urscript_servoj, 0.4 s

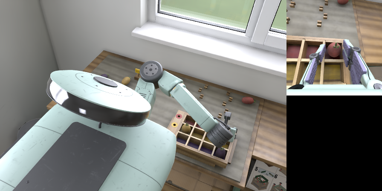R joints -15 112 84 133 113 98 -122, 598 -300 76, 73 -9 -68, 0 -99 13, 44. Torso joints 562. Base. Camera -219 -288 1014, 64 31 -70, 44 -90 0
servoj([-0.2599, 1.9467, 1.4602, 2.3261, 1.9792, 1.7088, -2.1321])
rq_move(161)
set_torso([0.562])
set_base([0.000, 0.000, 0.0000])

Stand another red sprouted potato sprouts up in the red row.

servoj([-0.2914, 1.9590, 1.4060, 2.3067, 1.9479, 1.6916, -2.0609])
